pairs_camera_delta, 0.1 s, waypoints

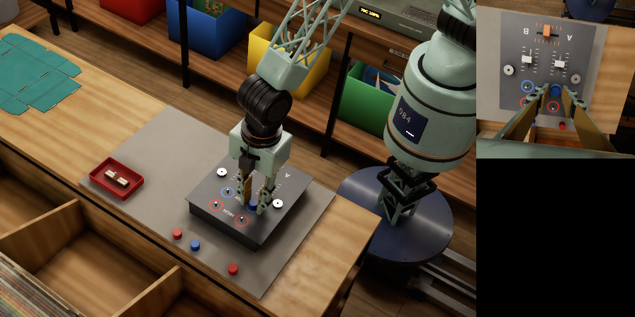R 40 104 1317, -4 66 75, 82 45 -35, 36. Base. Camera 1154, 4 -66 -75

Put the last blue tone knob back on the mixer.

position x=+1 y=-13 z=-15 rotation rx=+0.2 ry=+0.1 rz=+0.1 grip=+1 | base forward=+0 left=+0 turn_left=+0.0
